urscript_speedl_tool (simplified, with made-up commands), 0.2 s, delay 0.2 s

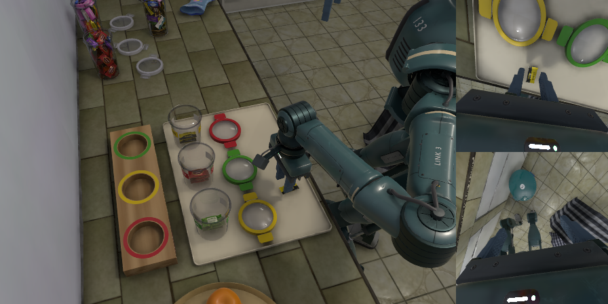R 321 578 1062, 0 100 0, 48 0 88, 110. L 134 716 504, 0 100 -1, -36 1 93, 31. Base. Camera 772, 0 77 64, 100 0 0

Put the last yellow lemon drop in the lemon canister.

right: speedl(in_tool([0.000, 0.000, 0.000, 0.00, 0.00, 0.00]), a=5)
right: rq_move(0)
left: speedl(in_tool([-0.008, 0.003, 0.005, 0.00, 0.00, 0.00]), a=5)
left: rq_move(183)
set_base([0.000, 0.000, 0.00])
